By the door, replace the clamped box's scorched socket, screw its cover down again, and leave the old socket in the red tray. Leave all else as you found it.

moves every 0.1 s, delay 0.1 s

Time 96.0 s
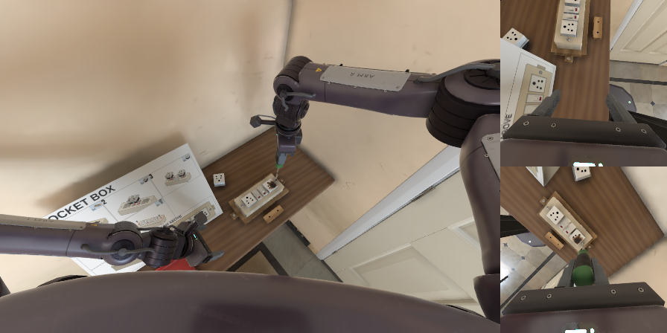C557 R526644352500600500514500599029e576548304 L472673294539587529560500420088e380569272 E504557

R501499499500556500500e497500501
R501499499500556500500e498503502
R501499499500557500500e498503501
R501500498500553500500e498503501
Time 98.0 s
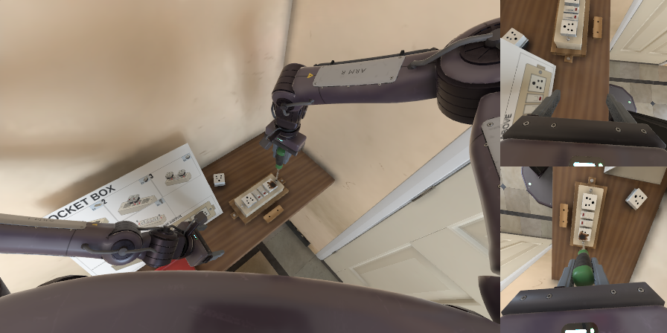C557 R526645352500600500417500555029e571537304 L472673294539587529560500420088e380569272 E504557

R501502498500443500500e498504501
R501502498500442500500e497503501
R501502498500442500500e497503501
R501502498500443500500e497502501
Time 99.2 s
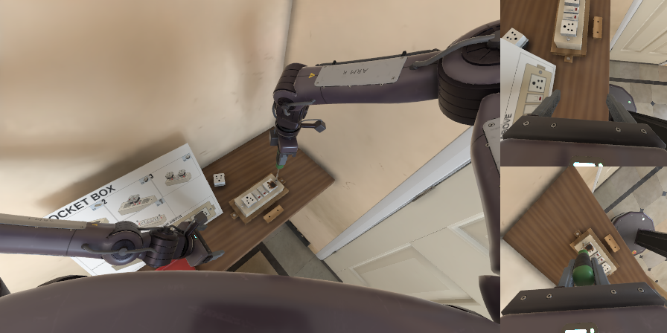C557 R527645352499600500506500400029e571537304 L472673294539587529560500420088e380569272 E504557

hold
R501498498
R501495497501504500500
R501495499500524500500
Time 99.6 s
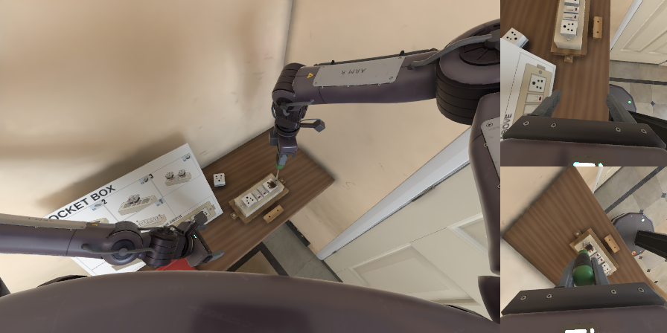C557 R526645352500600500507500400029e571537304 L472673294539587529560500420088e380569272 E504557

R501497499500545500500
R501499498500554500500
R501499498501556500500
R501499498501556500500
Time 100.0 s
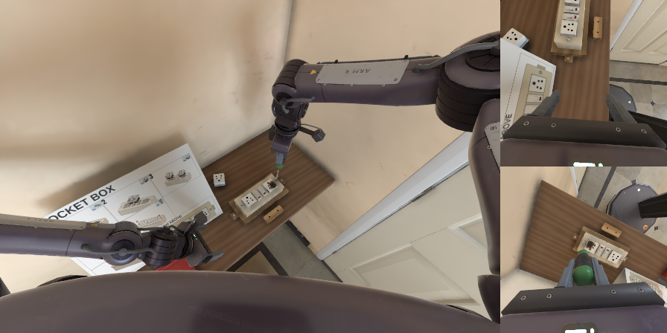C557 R526644352500600500452500412029e573541304 L472673294539587529560500420088e380569272 E504557

R501499499500556500500
R500499499500556500500
R501499499500556500500e499508500
R502499499500556500500e498501501
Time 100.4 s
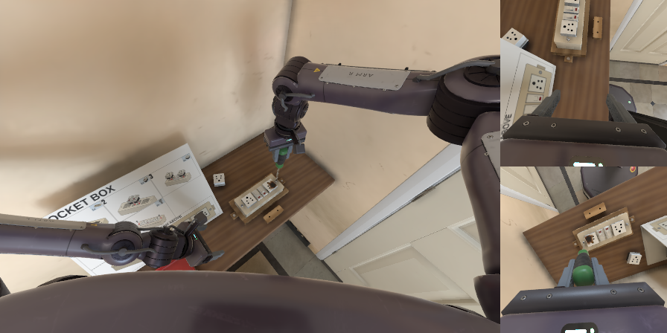C557 R526644352500600500402500478029e576548304 L472673294539587529560500420088e380569272 E504557

R501499499500556500500e498499501 Le501501501
R500500497501556500500e499501501
R501499498501556500500e499501500
R501499499500557500500e497500501 Le500500501
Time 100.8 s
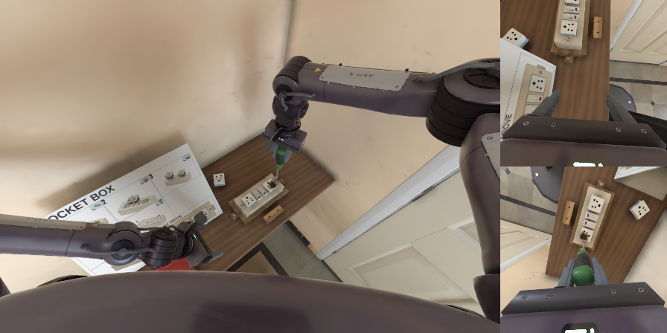C557 R526644352500600500419500559029e576548304 L472673294539587529560500420088e380569272 E504557

R501499499500556500500e496501501
R501499499500556500500e497501501
R502499499500557501500e498500501 Le501500501
R501499500500557500500e498501500 Le501499501
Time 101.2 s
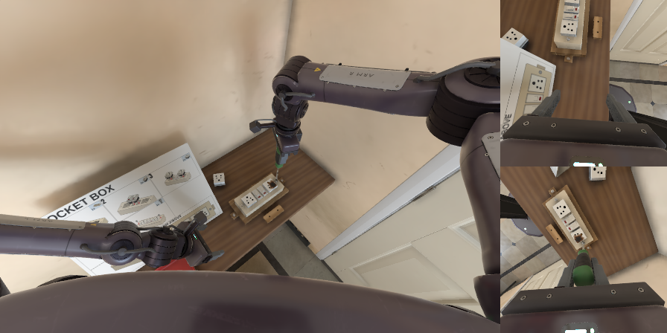C557 R526643352500600500492500600029e576547304 L472672294539587529560500420088e380569271 E504557

R502499498500556500500e498502500
R501499498500556500500e498501501
R501499499500556500500e497500501
R501499499500556500500e497498502
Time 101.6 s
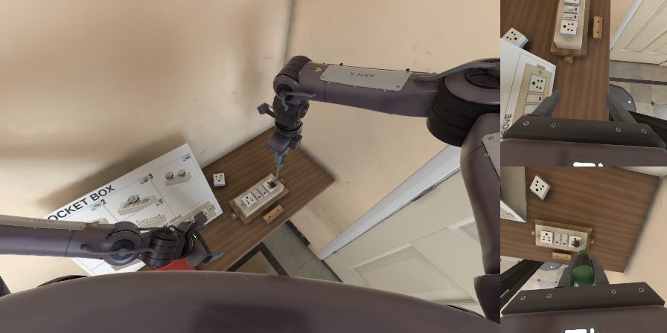C557 R526643352500600500570500571029e576547304 L472672294539587529560500420088e380569271 E504557

R501499499500553500500
R501503498500533500500
R501507498500508500500e498504500
R502503498501478501500e496494501 Le501500503
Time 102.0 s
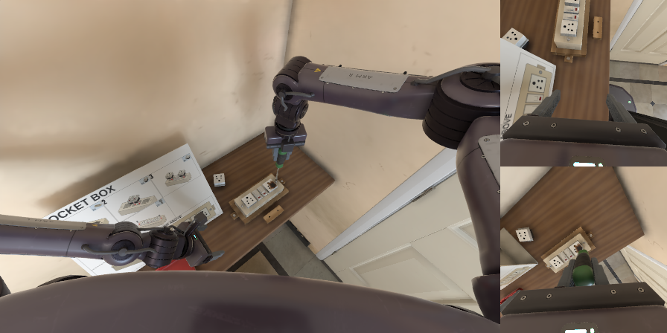C557 R526645352500600499600500509029e576550304 L472673294539587529560500420088e380569271 E504557

R500502498501455500500
R500502499500445500500
R500502499500443500500
R501502499500443501500
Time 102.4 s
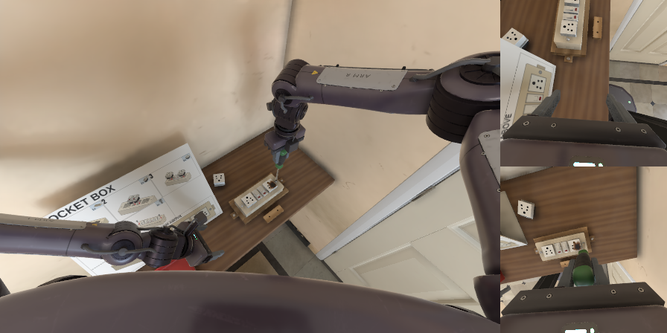C557 R526645352500600500581500559029e574545304 L472673294539587529560500420088e380569272 E504557

R501502499500443501500
R500502499500443500500
R500502497501443500500
R501502497501442501500
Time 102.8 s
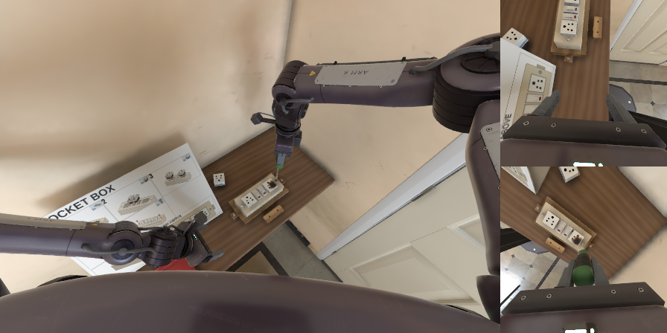C557 R526645352500600500509500600029e572540304 L472673295539587529560500420088e380569272 E504557

R501502498500443501500e497497500
R500502498500443500500e498504501
R500502498500443500500e498503501
R500502498500443500500e497502501
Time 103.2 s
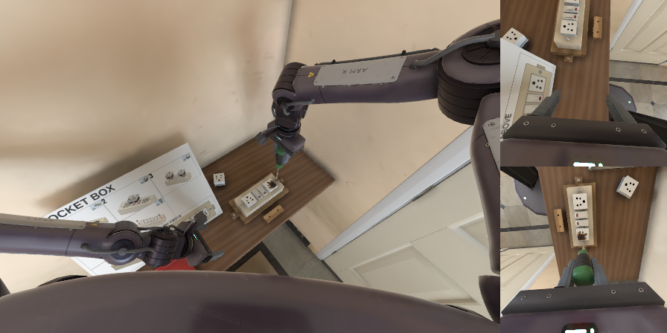C557 R526645352500600500430500572029e571537304 L472673294539587529560500420088e380569272 E504557

R501502498500443500500e498504501
R501502497500443500500e499505501
R501502497500443500500e497502501
R501502499499443500500e497503501
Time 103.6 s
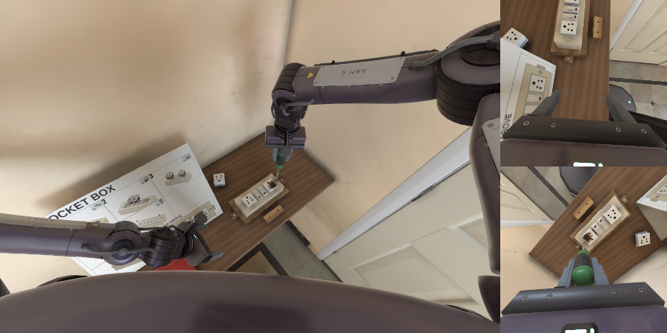C557 R526645352500600501400500494029e571537304 L472673294539587529560500420088e380569272 E504557

R501502499499442500500e497504501
R501502498500443500500e499500500
R501502498500443500500e500501500
R502502498500443500500e498503501
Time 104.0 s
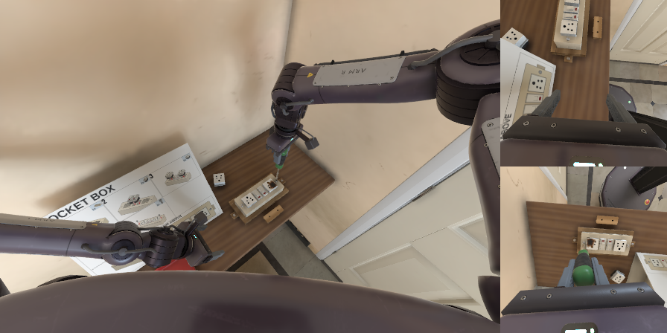C557 R526645352500600500439500421029e571537304 L472673294539587529560500420088e380569272 E504557

R502502498500447500500e498503501
R502502498500467500500
R502502498500488500500
hold
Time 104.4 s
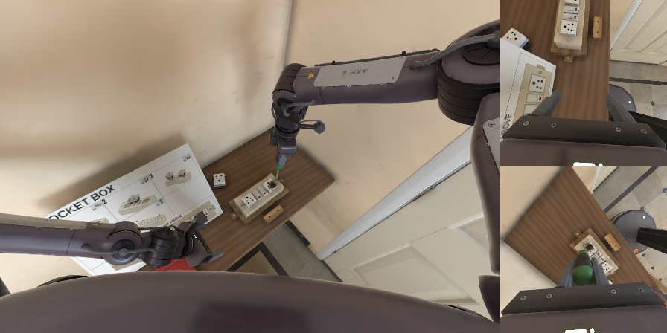C557 R526645352500600500505500400029e571537304 L472673294539587529560500420088e380569272 E504557

hold
R501498499
R501495498500504500500
R501495498500524500500
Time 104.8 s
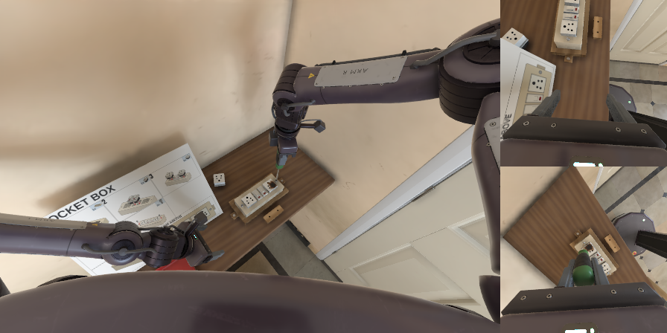C557 R526645352500600500506500400029e571537304 L472673294539587529560500420088e380569272 E504557

R501497499500545500500
R501498498500554500500
R501499499500556500500
R500500499500556500500
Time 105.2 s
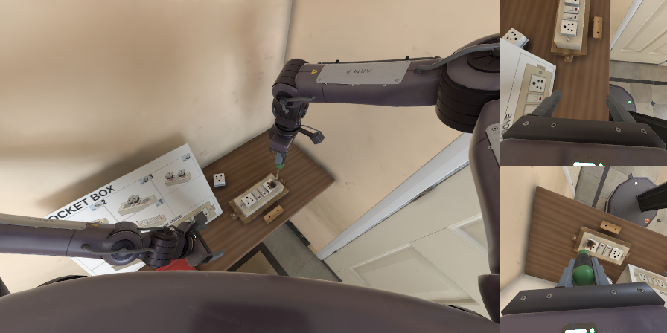C557 R526644352500600500444500417029e574540304 L472673294539587529560500420088e380569272 E504557

R501499500500556500500
R501499499500556500500
R501499497501556500500e502508500
R501499497501556500500e500500501
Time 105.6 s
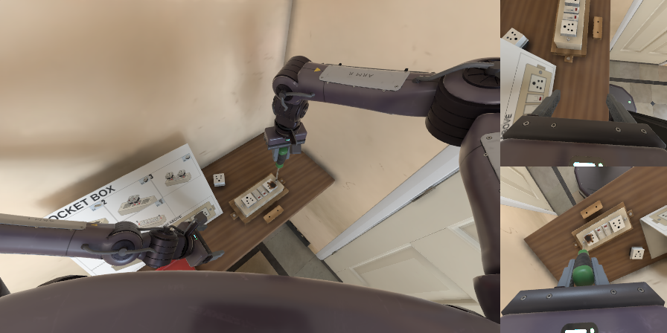C557 R526644352500600500401500489029e576547304 L472673294539587529560500420088e380569272 E504557

R501499500500556500500e497500501 Le501500502
R500499499500556500500e496500501 Le501500503
R501499499500557500500e497502500
R501499499500557500500e498501500 Le501500501
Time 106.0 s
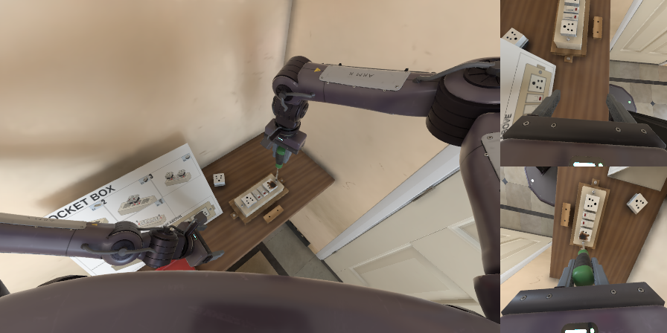C557 R526643352500600500426500567029e576547304 L472673294539587529560500420088e380568272 E504557

R502499499500556500500e497500501
R501500499500556500500e498501500 Le501500502
R501499499500556500500e498500500 Le501500502
R501499499500556500500e499502500 Le501500501
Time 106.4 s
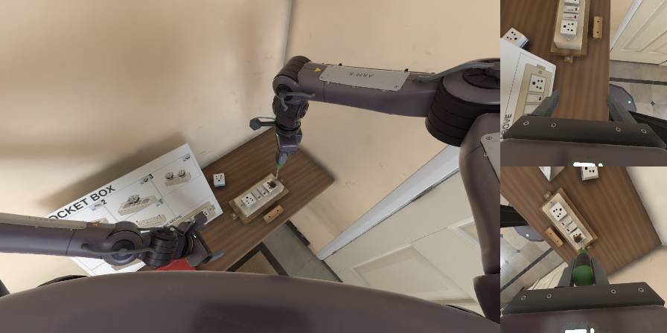C557 R526644352500600500503500600029e576547304 L472673294539587529560500420088e380568272 E504557

R501499499500556500500e499501500 Le501500501
R502500498500557500500e498499501
R502499498500557500500e499501501
R501499498500556500500e499501500 Le500500500
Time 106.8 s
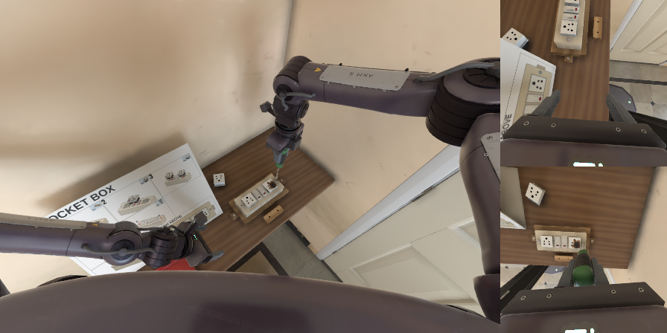C557 R526644352500600500577500563029e576547304 L472673294539587529560500420088e380569272 E504557

R501499498500552500500
R501502499500533500500
R501506498500508500500e496503502
R501504498501478500500e496495501
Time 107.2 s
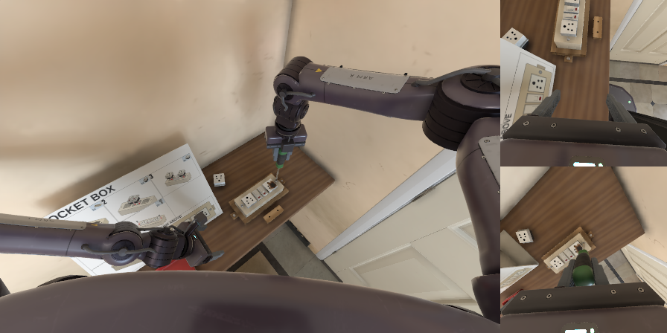C557 R526645352500600499600500508029e576550304 L472673294539587529560500420088e380569272 E504557

R500502498501455500500e494491501
R500502499500445500500
R501502499500443500500
R502502499500442501500
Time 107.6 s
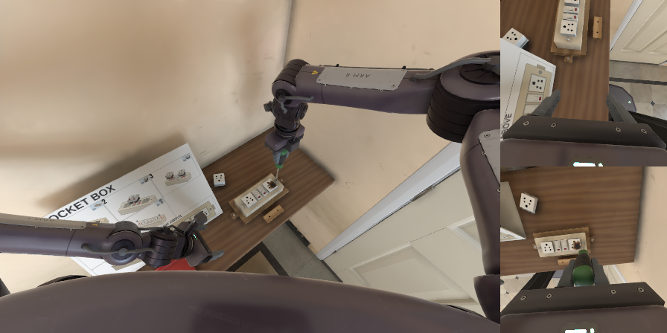C557 R526645352501600500581500559029e574546304 L472673295539587529560500420088e380569272 E504557

R502502499500442501500
R500502499500442500500
R500502498501443500500
R500502497501443500500
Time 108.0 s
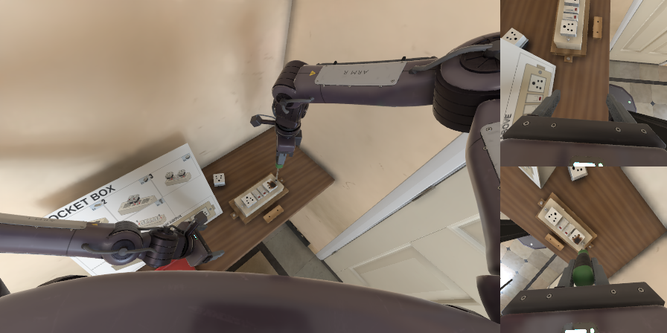C557 R526645352500600499498501600029e572541304 L472673294539587529560500420088e380569272 E504557

R500502498500442500500e496496500
R500502498500442500500e498504501
R500502498500443500500
R502502498500443501500e500500500
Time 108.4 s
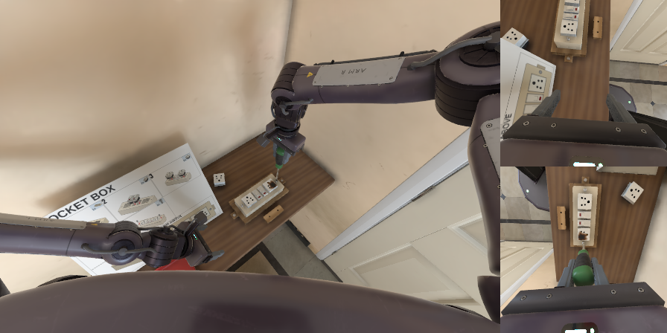C557 R526645352501600500423501564029e571538304 L472673294539587529560500420088e380569272 E504557

R502502498500442501500e502503500
R500502498500442500500e499505501
R501502498500442500500e497502501
R501502498500443500500e500501500
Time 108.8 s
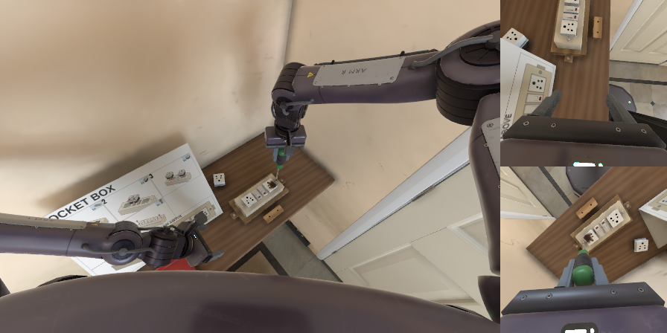C557 R526645352501600500401501483029e571537304 L472673294539587529560500420088e380569272 E504557

R501502498500443500500e501503500
R501502498500443500500e497503501
R501502498500442500500e498503501
R501502498500442500500e498503501
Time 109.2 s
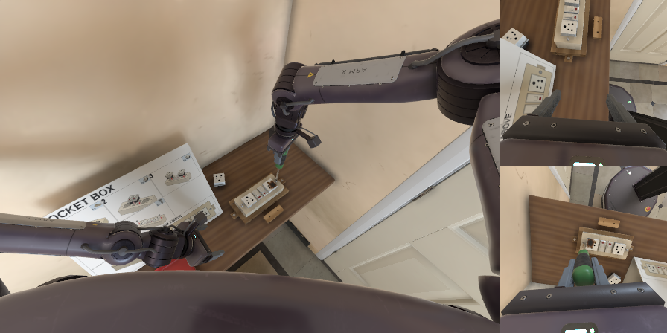C557 R526645352500600500447500415029e571537304 L472673294539587529560500420088e380569272 E504557

R501502498500446500500
R503502498500467501500e498499500
R501502498500488500500
R501502498500497500500
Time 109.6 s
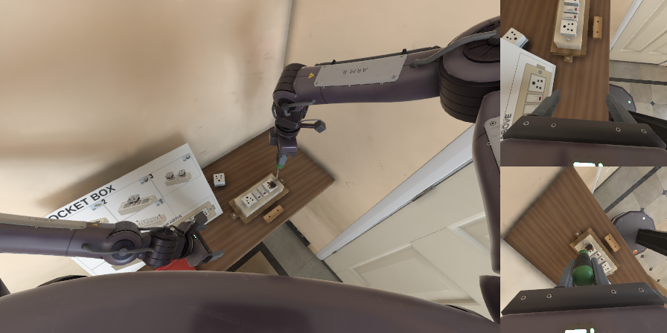C557 R527644352500600500506500400029e571536304 L472673294539587529560500420088e381569272 E504557

hold
R502501498
R501498498
R501495498500503500500
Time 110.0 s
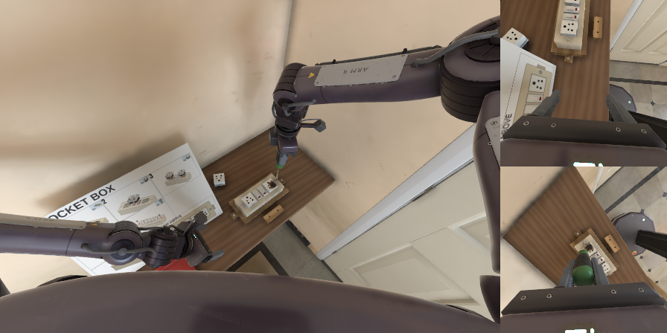C557 R527644352500600500507500400029e571536304 L472673294539587529560500420088e380569272 E504557

R501495498500523500500
R501497498500545500500
R501499499500555500500
R500499499500556500500
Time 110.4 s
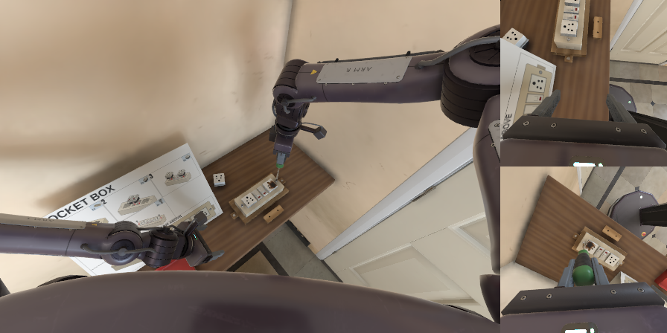C557 R526643352500600500462500407029e573538304 L472673294539587529560500420088e380569272 E504557

R500499499500556500500
R501499499500556500500
R501499499500556500500
R501499499500556500500e500509501
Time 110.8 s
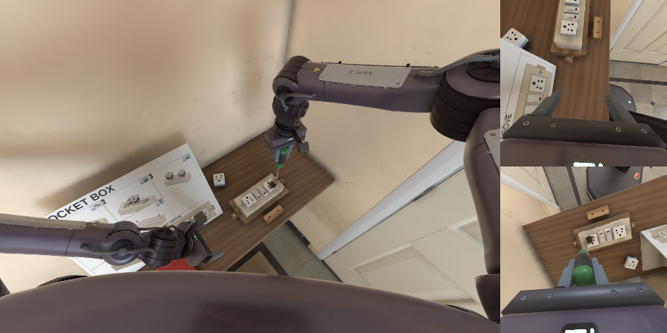C557 R526643352500600500405500468029e575545304 L472673294539587529560500420088e380569272 E504557

R501500498501557500500e500504501
R501499498501556500500e499500500
R501499499500556500500e497501501
R501499499500556500500e496500501
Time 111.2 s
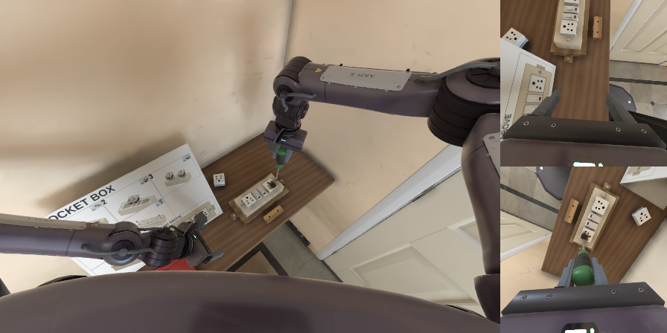C557 R526643352500600500414500550029e576547304 L472673294539587529560500420088e380568272 E504557

R500499499500556500500e496500501
R501499499500556500500e498502502
R502499499500557500500e498502501
R501498500500557500500e498498501 Le501499502
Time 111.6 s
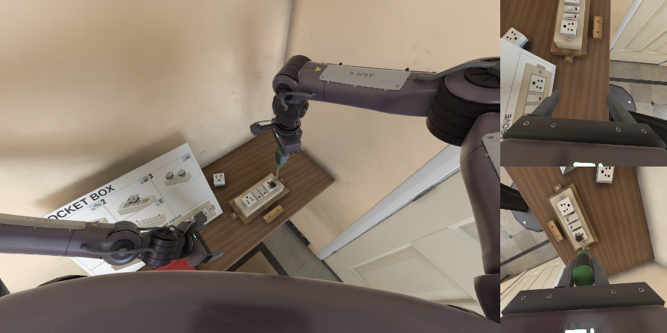C557 R526643352500600500481500598029e576548304 L472673294539587529560500420088e380569272 E504557

R501500498500556500500e498501501 Le501500502
R501499498500556500500e498501501
R501499498500556500500e499502500 Le501500502
R501499499500556500500e499501500 Le501500502
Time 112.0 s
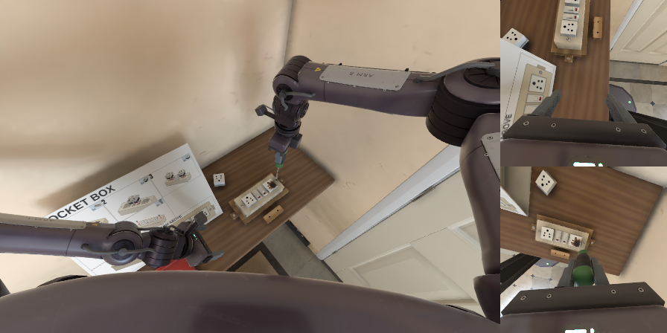C557 R526643352500600500562500579029e576547304 L472673294539587529560500420088e380569272 E504557

R502499499500557500500e498500501
R502500499500553500500e498501501
R501503498500532500500
R500505498500507500500
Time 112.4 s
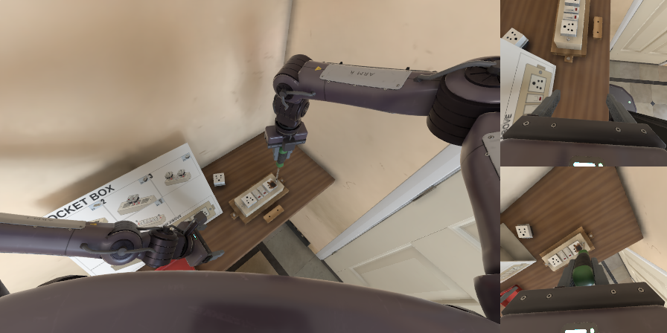C557 R526643352500600500599500512029e576547304 L472672294539587529560500420088e380568272 E504557

R500504497501478500500
R502502498501455501500
R502502499500445501500
R501502499500443500500
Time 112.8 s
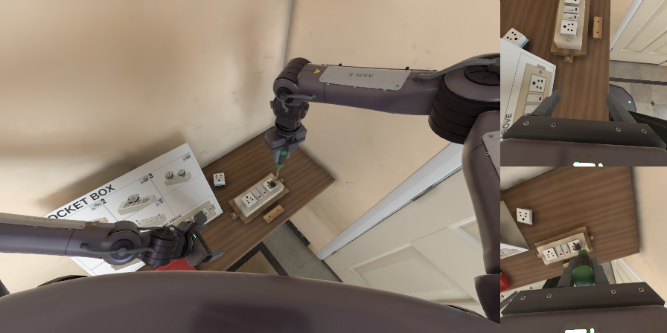C557 R527644352500600500586500550029e576546304 L472672294539587529560500420088e380568273 E504557

R500502499500443500500
R500502499500443500500e490485501
R500502497501443500500
R500502497501442500500
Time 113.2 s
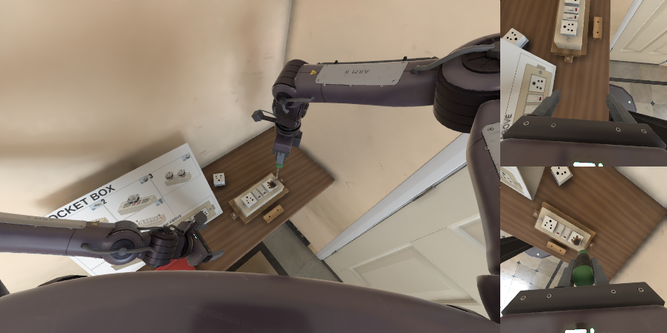C557 R526645352500600500519500598029e573541304 L472673294539587529560500420088e380569273 E504557

R500502498500442500500e492496501
R500502498500442500500e496501501
R500502498500443500500e498504501
R502502498500443501500e500501500
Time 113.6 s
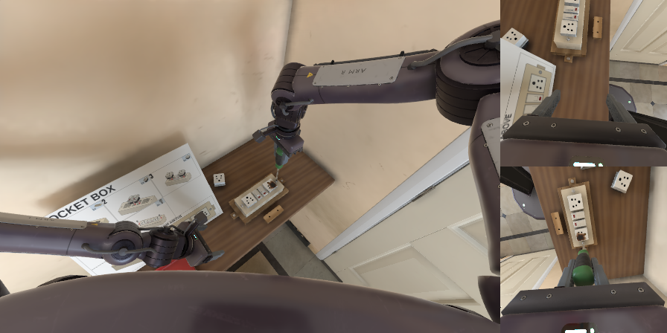C557 R526645352501600500438500579029e571537304 L472673294539587529560500420088e381569273 E504557

R502502498500442501500e500501500
R500502498500442500500e498504501
R501502498500443500500e499504501
R501502498500442500500e499504501
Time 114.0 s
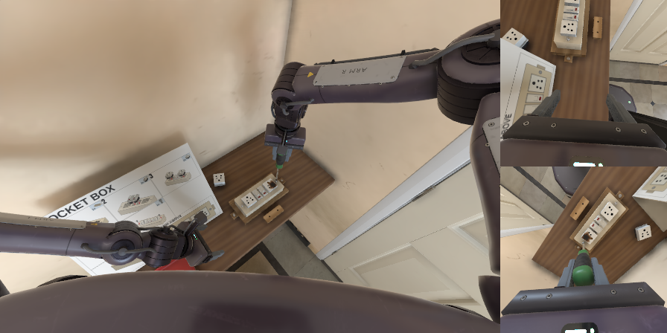C557 R526644352501600500400501505029e571537304 L472673294539587529560500420088e380569273 E504557

R501502498500442500500e497503501
R501502498500443500500e497503501
R503502498500443501500e497501501
R503502498500442501500e498501501 Le500502498
